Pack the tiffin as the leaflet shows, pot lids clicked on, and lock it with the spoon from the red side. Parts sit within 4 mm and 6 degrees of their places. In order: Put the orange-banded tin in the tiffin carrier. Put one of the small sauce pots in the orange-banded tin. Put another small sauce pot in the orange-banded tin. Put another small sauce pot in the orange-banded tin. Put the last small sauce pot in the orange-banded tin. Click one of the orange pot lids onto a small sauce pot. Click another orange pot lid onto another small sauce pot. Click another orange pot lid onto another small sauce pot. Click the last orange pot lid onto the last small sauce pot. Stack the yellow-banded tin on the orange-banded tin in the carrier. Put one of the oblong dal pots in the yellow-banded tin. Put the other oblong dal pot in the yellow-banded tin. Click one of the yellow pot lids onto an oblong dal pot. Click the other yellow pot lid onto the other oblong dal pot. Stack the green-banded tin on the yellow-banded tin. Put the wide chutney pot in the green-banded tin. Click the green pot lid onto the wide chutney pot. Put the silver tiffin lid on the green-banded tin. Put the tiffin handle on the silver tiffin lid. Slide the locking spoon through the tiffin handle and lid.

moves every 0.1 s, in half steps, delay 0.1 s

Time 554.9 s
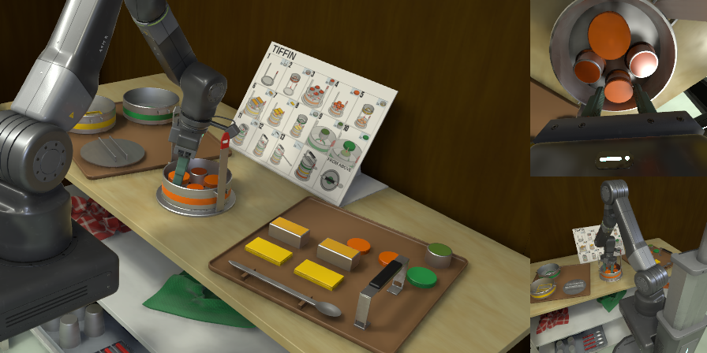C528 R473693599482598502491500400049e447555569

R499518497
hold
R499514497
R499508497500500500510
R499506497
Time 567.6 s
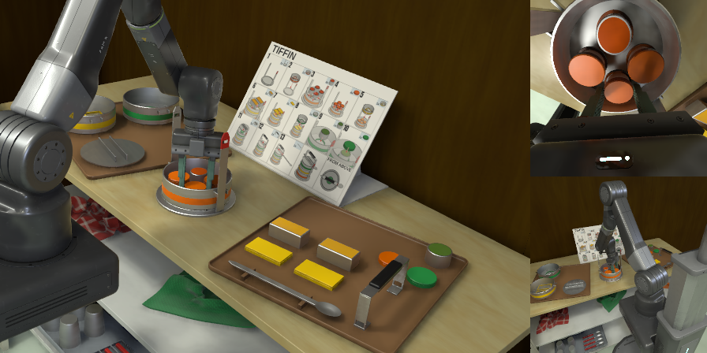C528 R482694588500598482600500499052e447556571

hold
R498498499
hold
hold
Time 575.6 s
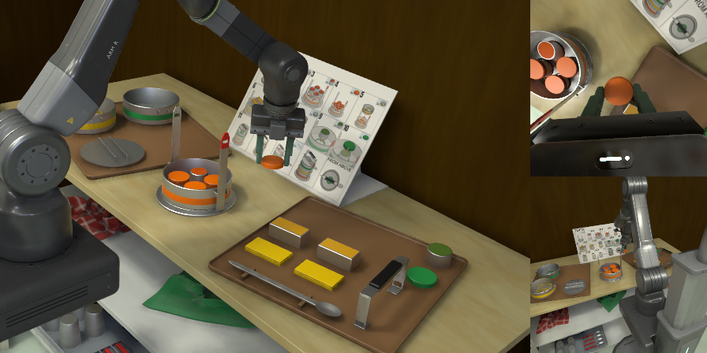C528 R521672589501599517600500498049e461551550

R402492552
R399498549
R401506545
R406512543
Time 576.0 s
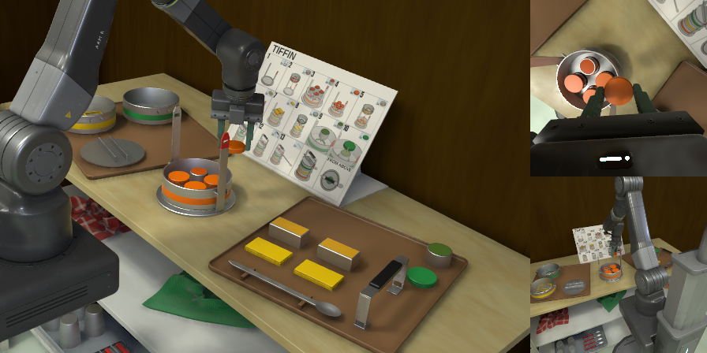C528 R500671600501599517600500498049e448546553

R423508539
R441502532
R464498519
R481496509
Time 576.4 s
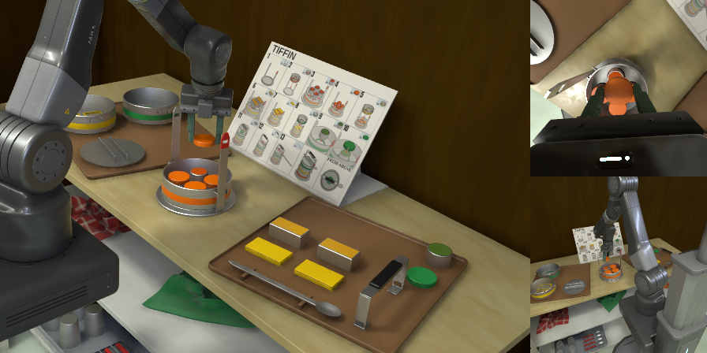C528 R484673609500599517600500498049e439545556

hold
hold
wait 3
R502500496
hold
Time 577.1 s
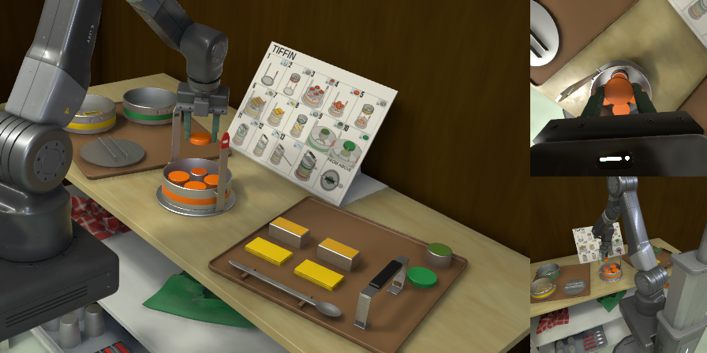C528 R483672609500599517600500498049e439545556

hold
hold
R499518497504500500500
R499538497509500499500
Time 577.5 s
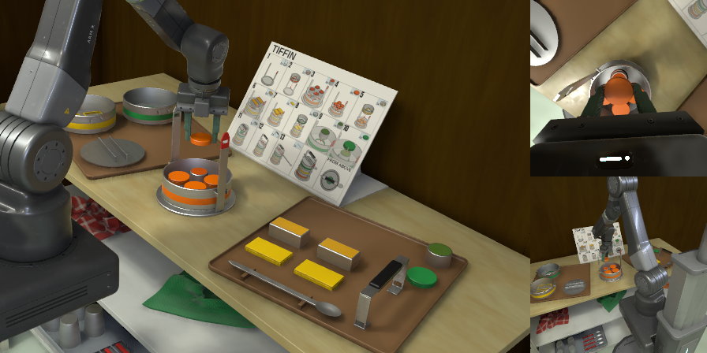C528 R483674609500598518600500498049e440546557

R499550497512498498500
R497552497513500499500
R500552496513500501500
R500550496513500501500
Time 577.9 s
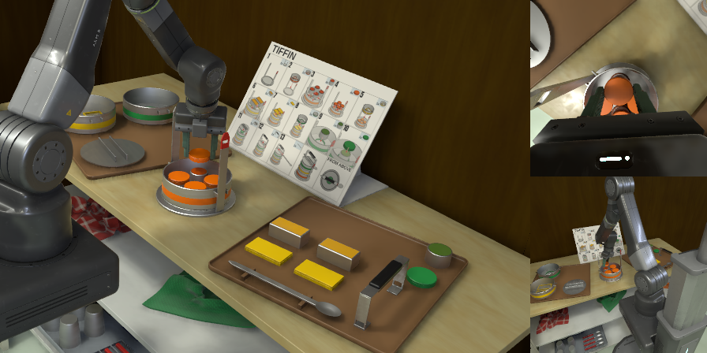C528 R483686609500596527600500499049e445550562

R500536496509500499500
R499518497
R499506502
R500502506
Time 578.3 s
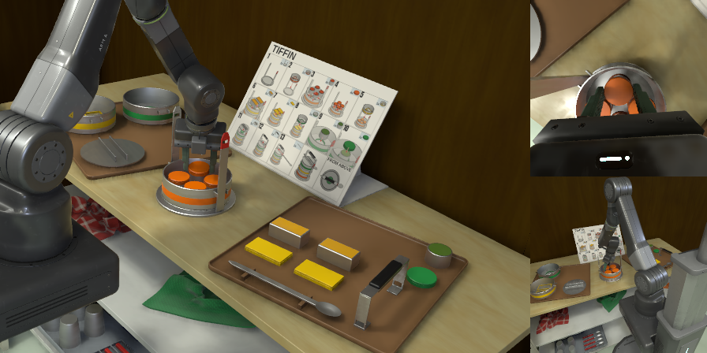C528 R483691609501595531600500499049e448552565

R498502504497500501500
R498504499496500500500
R499506497487500499500
R499506497483500499500
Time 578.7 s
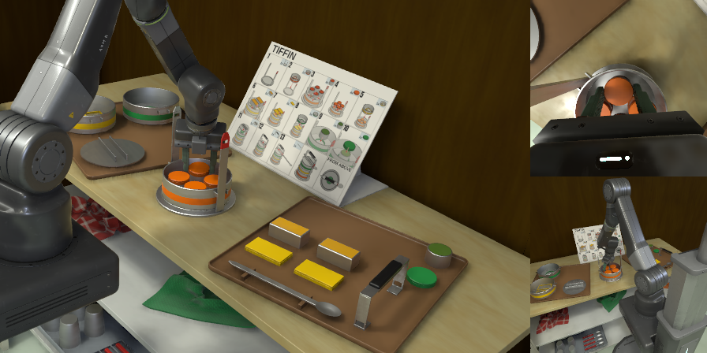C528 R483692609500597526600500499049e448554567

R499506497485500500500
R501508498489500500500
R501512498
R499516497498500499500
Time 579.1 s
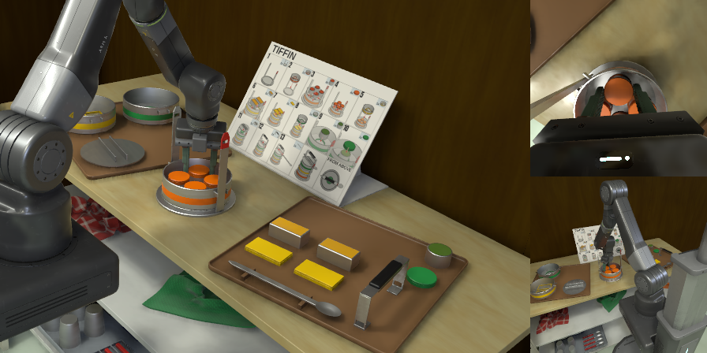C528 R483693609500598518600500499049e447555570

R499518497
R499518497
R499514497
R499508497500500500510
R499506497
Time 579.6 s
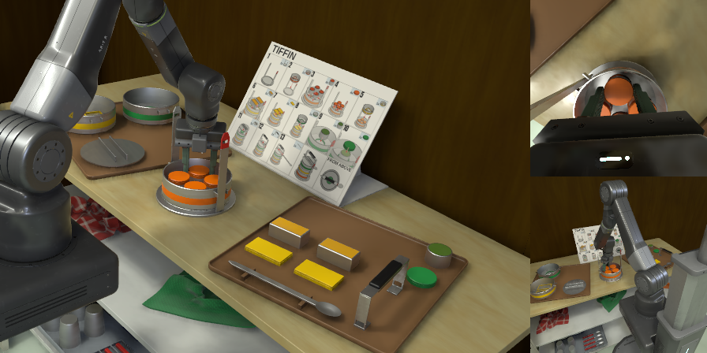C528 R483694609501598518600500499049e447555570

R499504497
hold
hold
hold
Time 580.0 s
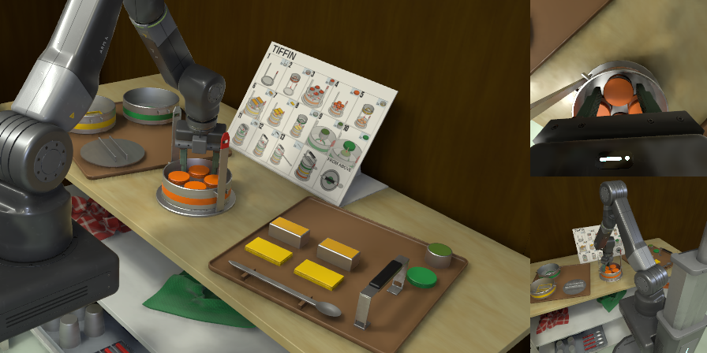C528 R483694609500598518600500499059e447556570

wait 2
R498482499
R498460499
R499430497
R501406498
